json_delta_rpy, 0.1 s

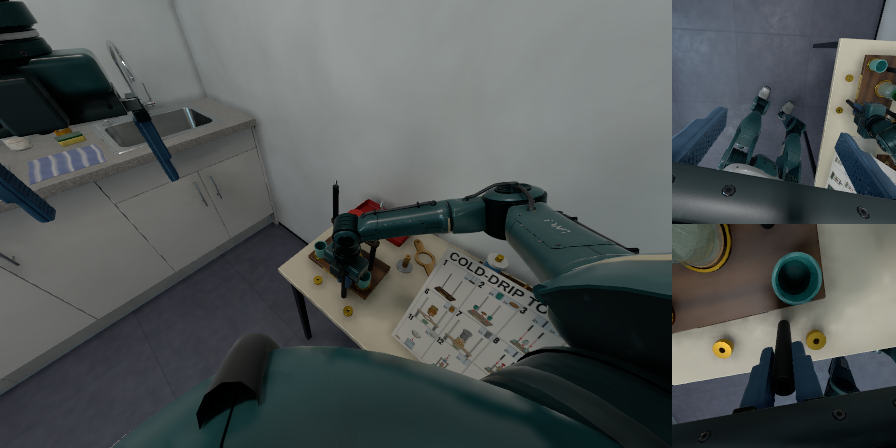R 420 -155 99, 0 0 -100, -86 -52 0, 17. L 389 152 514, 0 0 -100, 33 -94 0, 110. Base. Head -18 45. Camera 107 -26 665, 67 -22 -71, -32 -95 0

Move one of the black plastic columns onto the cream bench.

{"right": {"position": {"x": -0.2, "y": -0.5, "z": -0.6}, "grip": 0.01}}
